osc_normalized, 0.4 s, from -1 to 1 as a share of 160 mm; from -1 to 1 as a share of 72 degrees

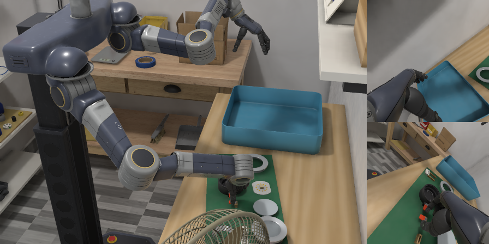R 525 -92 869, 0 0 -100, -17 98 0, 12, tips 15 28 125, 15 66 126, 7 43 74, -10 40 66, -22 39 59. L 512 399 1181, 0 0 -100, -100 0 0, 96, tips 15 12 123, 21 -106 124, 4 -106 125, -13 -107 122, -28 -104 102. Base. Camera 650 -1193 1839, -21 82 -52, 97 23 -2

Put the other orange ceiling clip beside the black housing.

[0.004, -0.001, -0.089, 0.001, 0.001, 0.007, 0.99, 0.000, 0.052, 0.000, 0.002, -0.054, -0.001, 0.000, 0.000, 0.000, 0.000, 0.000, 0.000, 0.000, 0.000, 0.000, 0.000, 0.000, 0.000, 0.000, 0.000, 0.000, -1.00, 0.000, 0.000, 0.000, 0.000, 0.000, 0.000, 0.000, 0.000, 0.000, 0.000, 0.000, 0.000, 0.000, 0.000, 0.000, 0.000, 0.000, 0.000]
